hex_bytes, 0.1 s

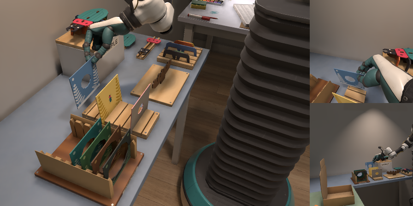R -163 387 631, -31 76 -57, -92 -8 39, 0, tips 15 40 124, 24 53 125, 6 52 124, -9 40 58, -21 39 53. Base. Camera 540, 3 65 76, 100 -4 0

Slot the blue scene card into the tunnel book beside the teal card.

8FB8067C1800800800FF6800800800800800800800800800800800800800800800800800800
